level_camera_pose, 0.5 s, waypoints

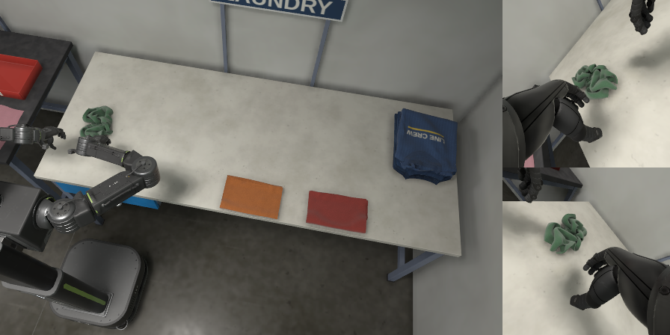R -640 1514 849, 0 100 -5, -2 5 100, 50, tips 13 8 105, 18 70 105, 3 71 105, -11 71 103, -23 73 92. L -838 1515 886, -2 100 -5, -39 -5 -92, 50, tips 13 -8 104, 18 -71 105, 3 -71 105, -10 -71 102, -23 -72 92. Base. Camera 2467, 2 89 45, 100 -2 0
R340878462500600495498505600050t500500500i500500500m500500500r500500500l500500500 L291879472498600495461495408050t500500500i500500500m500500500r500500500l500500500 B500500500

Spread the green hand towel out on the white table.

L291879471498600495461495408050 B502513500
